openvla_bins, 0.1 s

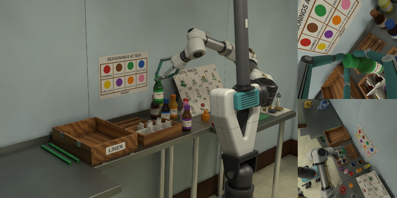R 48 -118 2007, -61 42 67, 43 89 -16, 25, tips 0 -12 199, 19 9 201, -20 11 201. Base. Camera 1555, 1 -96 -27

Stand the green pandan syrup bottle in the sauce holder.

126 139 130 128 128 128 14 128 128 128 128 128 128 128 128 128 128 128 128
